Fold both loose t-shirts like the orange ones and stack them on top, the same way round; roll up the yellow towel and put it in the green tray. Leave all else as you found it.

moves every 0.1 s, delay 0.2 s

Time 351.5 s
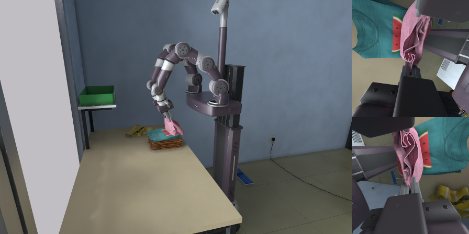C518 R482613613541591502413540471009e492503634 L492613584534591522587461529007e510502573

R489510496 L490511496501500500500
R490511497500500499500 L490511496
R490512497 L490511496500500500500
R490511497 L490511497
R495506498 L495507499
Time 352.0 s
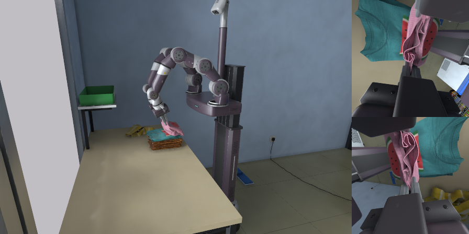C518 R476618611541591502413540471009e486509631 L486618582535591523587459528007e504509571

L499502500
hold
hold
hold
hold
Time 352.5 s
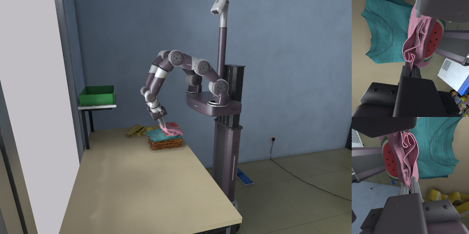C518 R473622610541591502413540471009e484513630 L483622581535591522587460528007e501512570

L501499500
hold
R501499500
hold
hold
hold
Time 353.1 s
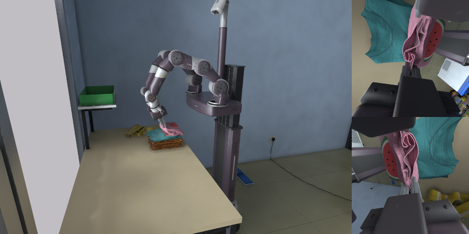C518 R473622610541591502413540471009e484513630 L483622581535591522587460528007e502512570

hold
hold
R501499501
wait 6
R494502498 L494502498
R488505496 L488505496
R486507495 L486507495
R487507496500500501500 L486507496500500501500
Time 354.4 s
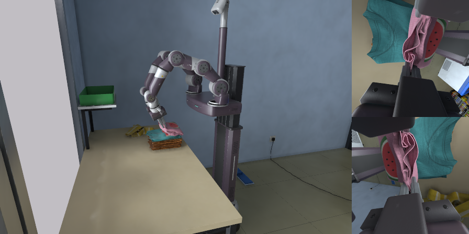C518 R471623609542591503413541471009e482515629 L480623580535591522587459528007e500514570

R489506497 L489506497
R491507497 L491507497499500501500
R492508497500501501500 L492508497
R492510498500501502500 L492509497500499502500
R493511498 L494511498
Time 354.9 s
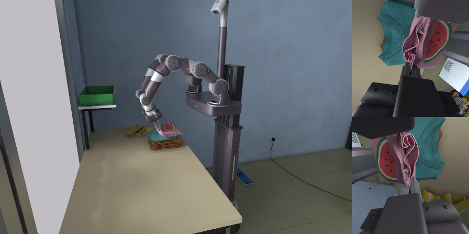C518 R465626607541591503413540471009e479520628 L474627578535591522587460529007e497519569

R494510498499500501500 L495511498499500501500
R496508498 L495508498
R497506499 L497505499500500501500
L499503500500500501500
R501500500500500501500
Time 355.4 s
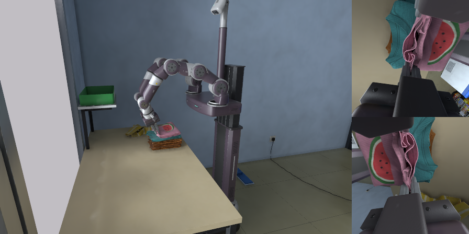C518 R461632606539592502412538471009e476526627 L470632577533592522588462529007e494525568

hold
R501499500
hold
hold
R500500500500500500510 L500500500500500501507
R500500500500500501520 L500500500500500501521
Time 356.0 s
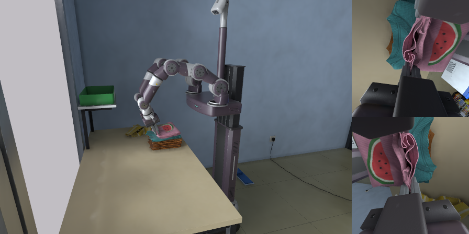C518 R461633606538592502412537471009e476526627 L470633577533592521588462529007e494525568

R500500500 L499500499499500501500
R499500500499500501500 L499500499499500502500
R497500499499500502500 L498500499
R496499498499500503500 L496499499499500503500
R494499497499500503500 L493499498499500503500
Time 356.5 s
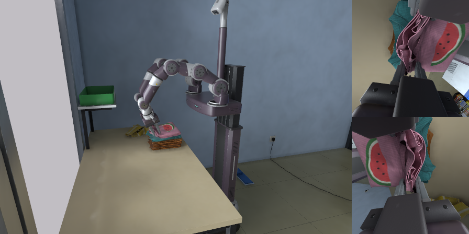C518 R460633606537593501411536471029e476526627 L470633577531593521589464529028e494525568

R492499497499500503500 L491499497499500503500
R489499497499500504500 L489499496499500503500
R488499496499500504500 L489499496499500504500
R488499496499500503500 L488499496499500504500
R488499496499500503500 L488499496499500503503
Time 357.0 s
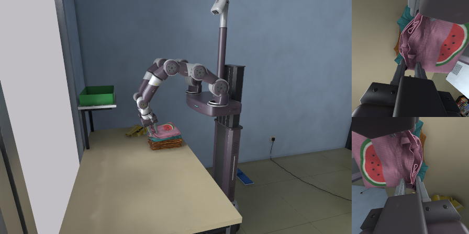C518 R455633604532595500410531470029e476526627 L465633575526595519590469530028e494526568

R488499496498500503500 L488499496499500503500
R488499496498500503500 L488499496499500504500
R489499496499500504500 L489498496498500504500
R489498496499500504500 L489498496498500503500
R489498496499500503500 L489498496499500503500
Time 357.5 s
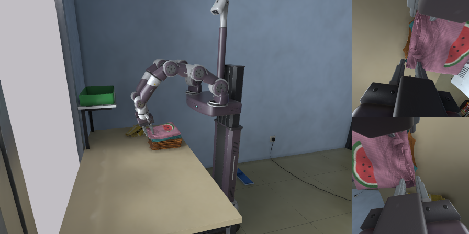C518 R448633602527596497408525470029e474527627 L458633573520596518592475530031e493527567

R488498496499500503500 L488499496499500503500
R488498496499500503500 L488498496499500503500
R488498496499500504500 L488498496499500504500
R489498496499500504500 L490497496499500504500
R491497496499500503500 L491497496499500503500
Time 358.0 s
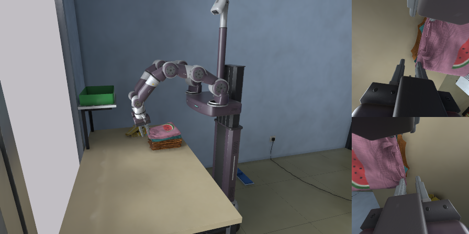C518 R441632599521598496407519469029e473529627 L450632570515598515593481531031e492529567

R493496498499500503500 L493497497499500503500
R495495499498500504500 L494496498499500504500
R496491499498500504500 L496490499498500504500
R498484499498500505500 L498484500498500505500
R498475499498500505500 L499475500498500505500
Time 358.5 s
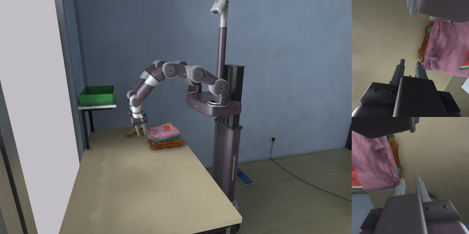C518 R436631598514599493406512469029e474527628 L446631569508599514594488531031e493527567

R499467499499500505500 L499467499498500505500
R499462499499500505500 L499461499498500505500
R500462500498500505500 L499461500499500505500
R500475500 L500475500
L500491500
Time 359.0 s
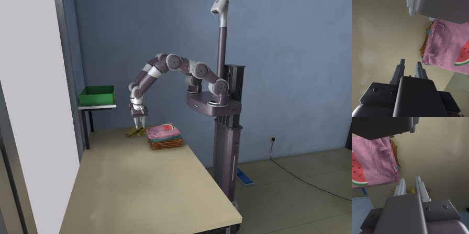C518 R435617597506599491405503469029e479516630 L444617568499599510595497531031e498516568

hold
hold
R505501507500500502503 L509501501498500502500
R511501513500500504500 L518501501497499504500
R514501515500499504500 L521501502497499505500
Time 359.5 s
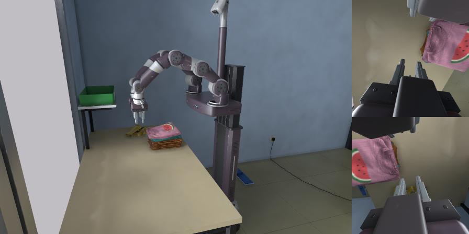C518 R434611597503599490405500469029e482511632 L444611568497599510595500531031e502511568

R512502515500499504500 L520502501497500505503
R511503515500500504500 L518503500497500505500
R510503514501500504500 L517503500497500504500
R511503514501500504503 L518502501496500504500
R512503515500500503500 L520502501496499505500
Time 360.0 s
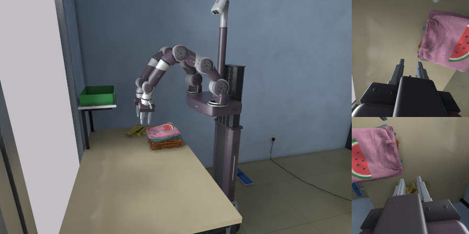C518 R440613605495599490405492468032e487506635 L454613568487599504594511532034e508504570

R512502515500500503500 L520502501497499505500
R511502514500500504500 L518502501497500504500
R507501508 L511501500498500502500
hold
L500500500
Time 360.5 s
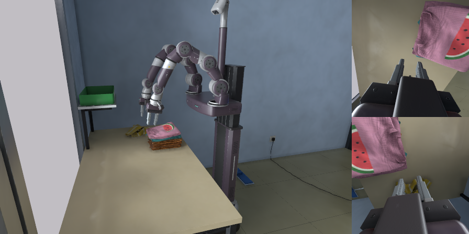C518 R446614612488599490406486468035e490503639 L464614568479598498593521531034e513500572

hold
hold
B501501494
B503503482
B505505470
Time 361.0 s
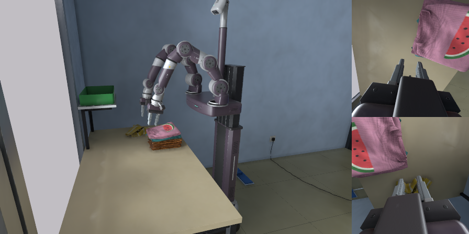C518 R446615613489599490406486468035e490503639 L463615568479598498593520532034e513500572

R500500500 B507507459
B509509448
B511511439
B513512431
B513512427
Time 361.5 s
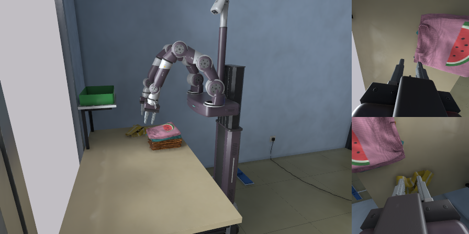C518 R443615624488599492403486480035e491503644 L455615578479598501596520520034e505500575

B514512424
B514513422
B513513424
B513512427
B512511433
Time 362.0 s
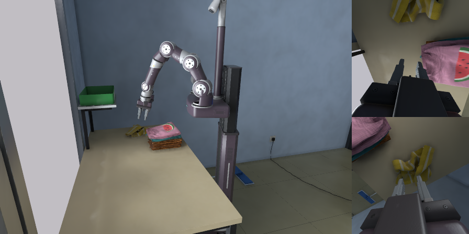C518 R443615651486599496401486510035e495503657 L441615604480598507597520490034e486500587

B511510440
B509508448
B507507460
B505505472
B503503485
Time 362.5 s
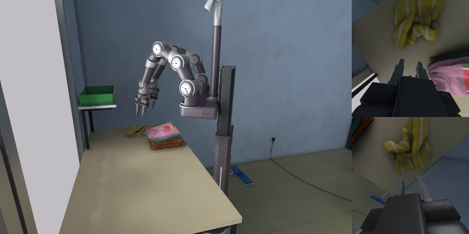C518 R448615670485599499406486531035e499503664 L435615624482598511593520470034e477500597

hold
hold
hold
hold
hold
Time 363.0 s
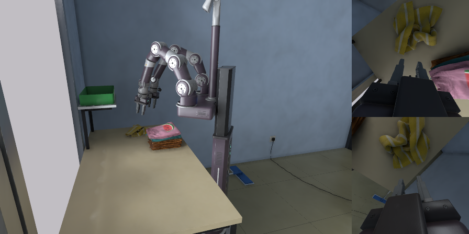C518 R450615674485599500408486536035e500503666 L435615629483598512591520465034e475500600

R496511501500498500500 L497509500501501502500
R491522502500495500500 L493519501502502504500
R488527503500494500500 L490523502502502504500
R488527503500495500500 L490522503502502504500
R490527502500495501500 L491522502502502505500
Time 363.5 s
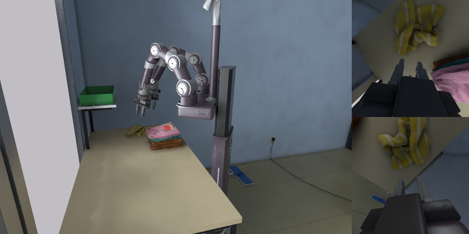C518 R448619675485599499406486532035e497507667 L433619629480597513590523464034e473503601

R490526502500494501500 L492522502502501505500
R490526502501494501500 L492521501502501505500
R490526502501495501500 L491521501502502506500
R489526502500495501500 L491522501502502506500
R490524503500495500500 L492520501502502505500
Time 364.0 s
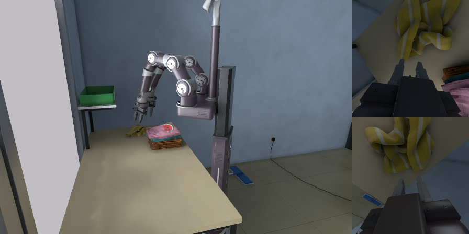C518 R441635677486599498403487522035e488520669 L428631631474595518587531462034e469515602

R494515502 L495512500
R498505500500499501500 L499503500
hold
hold
hold
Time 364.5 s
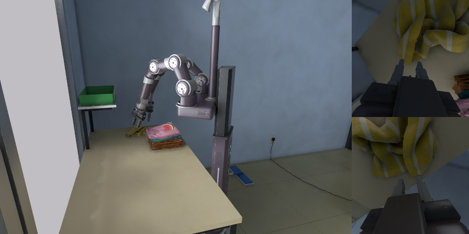C518 R437645678486599497402487516035e483530671 L424640632469593521584537460034e472527600

hold
R496506501501498498500 L498506500501500502500
R492513501502496495497 L496512499502501504500
R490516500502496494500 L495515498503502505500
R490516500502496495500 L495514499503502505500
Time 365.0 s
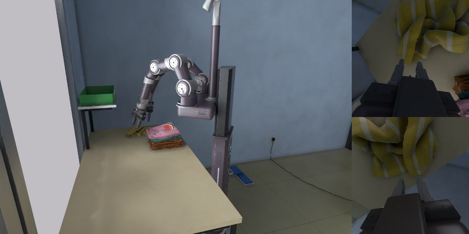C518 R436646678487599497402487515035e483531671 L423641632467592521583538461034e472528599

R491515501502495495500 L495514499502501505500
R492514501502496496500 L495513499502501505500
R495512500501498497500 L497511499502501504500
R498509500 L498509500
R500508500 L498508501
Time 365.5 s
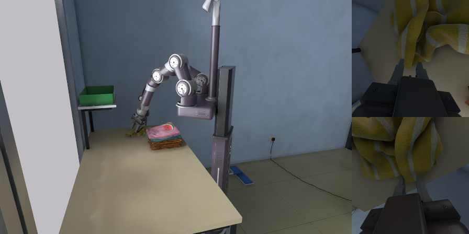C518 R431655678498600500400498507032e477544670 L420649632461588526579547460034e477541595

R500507500 L497507502500500501500
R500507499500500500500 L497508502501500502500
R500507499500500499497 L498508501
hold
R502505500500500500495 L500501500500500500494
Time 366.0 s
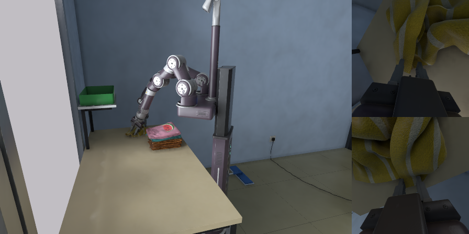C518 R430659678500600500400500506031e476550670 L418655633458587528577550460034e477550594

R502505500 L499500501
R502504500501500499495 L497500502500500500489
L497500502
R501504500500500499495 L497500501500500500494
L497500501
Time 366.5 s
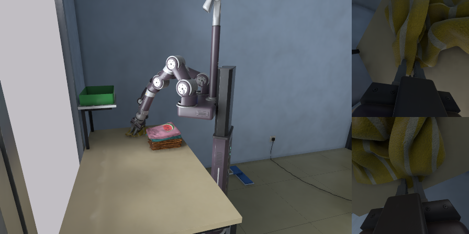C518 R429660678499600500400499506020e476551670 L417656633458586528577550460023e476550595

R501504500500500500495 L498501502500500500495
L498501502
R501504500500500500496 L497501501500500500496
L497500501
R501504500 L497500502500500500495
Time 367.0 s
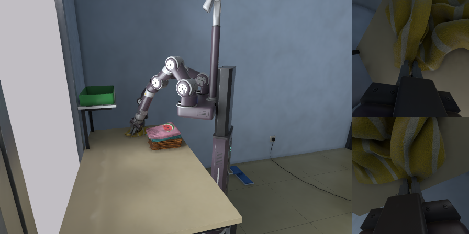C518 R429660678500600500400500506011e476551670 L416656634458586528577550460012e474551596

R500504500 L497500502
L498501501
L498500501
hold
hold
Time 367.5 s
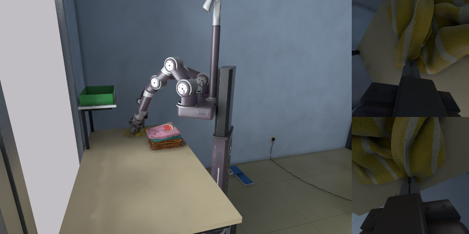C518 R429660679500600500400500506007e476552670 L414657635458586528577550460004e472551597

hold
hold
R503492499500502502500 L502490499
R505481499501503504500 L504480498
R507473499501504505500 L506474497
R507470499500504505500 L507474497
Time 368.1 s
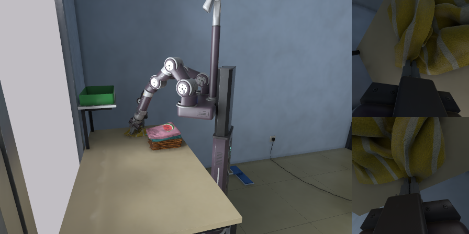C518 R429659678499600500400499507006e476550669 L414656635458587528577550460004e473549597

R507470500500504504500 L506474498
R506472500501504504500 L505475499
R505472500501504504500 L505476498
R505471499500504504500 L505475498
R507472499500504504500 L505474498
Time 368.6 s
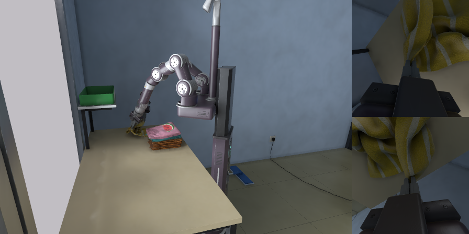C518 R432644678490599502402490514006e481532669 L417642633458586528577550460004e476537595

R506474500501504504500 L506476498
R504484500500503502495 L504485499
R501494499
R500499500500500500500
hold
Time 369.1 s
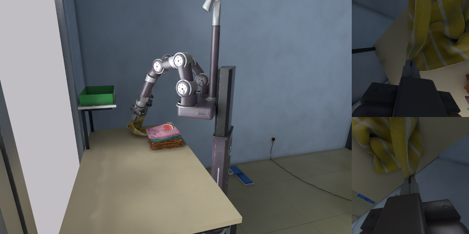C518 R435631678483598504404483521004e487520668 L419631632458586528577550460004e478525594

L501499500500500501500
hold
hold
L501499499
hold
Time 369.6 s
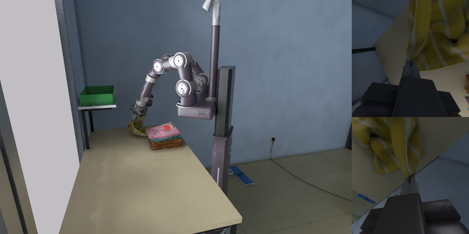C518 R434631678483598504404483521004e487520668 L419631632458586528577550460004e479526593

hold
L501499500
L501498500
R503492499500501505500 L502491499501499502500
R505483497501502512500 L502482498503499504500
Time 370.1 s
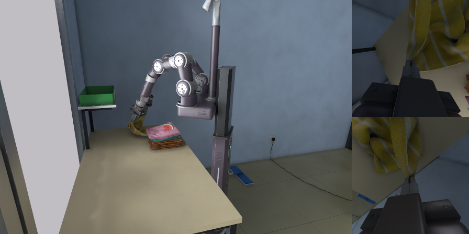C518 R434631678483598504404483521004e487520668 L419631632458586528577550460004e478526593

R507476496501502516500 L504476497504499505500
R507475496501502516500 L505475496505499505500
R506475499502503515500 L503475497505498506500
R504476499501502515500 L502475498504498506500
R504475498501502516500 L502474498504498506500e515488491
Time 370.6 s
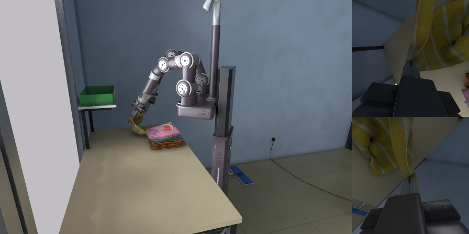C518 R437621677461592507411460523003e495511666 L420620631451581533574558466004e486523588

R505473498501502517500 L503473497504498506500
R505472499501502516500 L503472498504498505500
R504471500501502516500 L503472498504498505500
R503471501502501514500 L502472499504499507500
R503471501503500512500 L501470499504501509500
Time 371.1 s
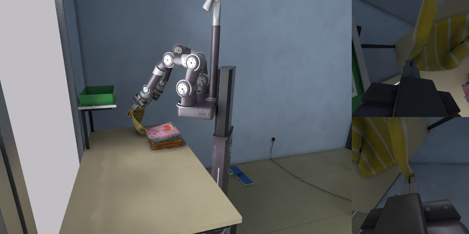C518 R439606676436576511428436525003e507502664 L421606630443573537569568473004e494515583

R503470500503500510500 L502469499504501509500
R504469500503500510500 L503469499505501509500
R504468500503499510500 L503468500505501510500
R503468501503499510500 L503467500505501510500
R503468501503500510500 L503467501504501510500
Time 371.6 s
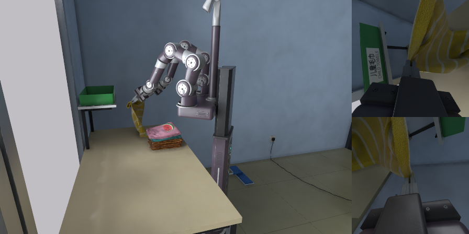C518 R441590677422561515443421521003e518496662 L422590629433560543557579478004e497502581

R503467501503500510500 L502466501504501510500
R502465501503499510500 L503465500505501510500
R502465501503499510500 L503465500505502509500
R502476500502500507500 L502476500503501506500e503488498
R501490500 L501491500502500503500
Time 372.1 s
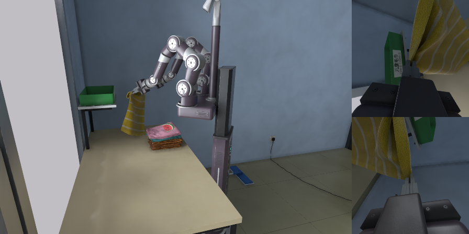C518 R442572677412545517458411516003e530490660 L424572629424544549542590484004e502493578

hold
hold
R500499500500500501500 L500499500
hold
hold
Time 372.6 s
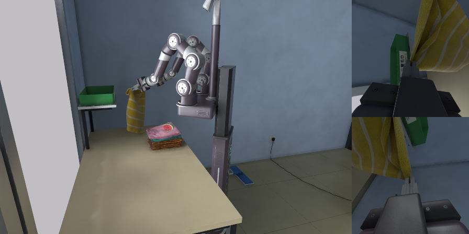C518 R442568678410541518461409515003e533488660 L424568629423540550538591486004e502490578

L501498500
Re482489503 Le502500500
hold
hold
hold
